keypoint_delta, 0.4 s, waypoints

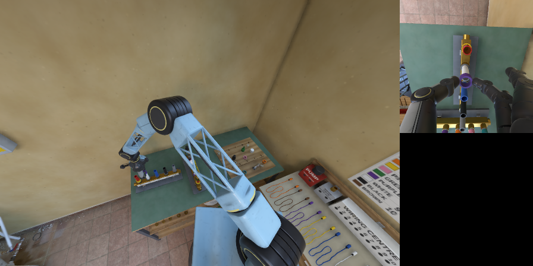R -409 902 457, -2 100 3, -32 -4 95, 26, tips 0 -27 176, 30 94 176, 0 23 178, -30 95 176. Base. Head 3 47. Camera 1103, 0 73 68, 100 0 0

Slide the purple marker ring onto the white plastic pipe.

R500525500495500515505501487t500507498i500500500m500489497r500500500 B500500500
